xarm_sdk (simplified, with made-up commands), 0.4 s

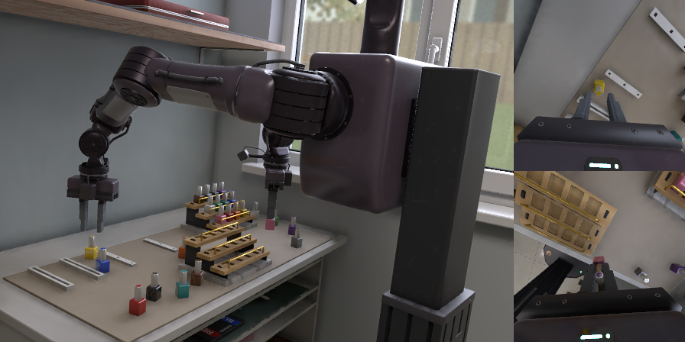R 367 -109 140, 0 0 -100, 65 -76 1, 13. L 636 249 90, 0 0 -100, -78 -63 0, 29. Base. Camera -401 857 470, 64 -75 -18, -74 -66 9
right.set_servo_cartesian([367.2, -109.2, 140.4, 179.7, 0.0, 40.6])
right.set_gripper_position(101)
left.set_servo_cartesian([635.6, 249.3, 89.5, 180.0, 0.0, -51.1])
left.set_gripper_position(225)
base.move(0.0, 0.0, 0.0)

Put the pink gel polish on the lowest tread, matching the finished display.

right.set_servo_cartesian([356.7, -15.5, 166.6, 180.2, -0.2, 22.8])
right.set_gripper_position(69)
left.set_servo_cartesian([635.4, 249.6, 89.7, 179.9, 0.1, -51.2])
base.move(-0.2, 0.1, 0.0)
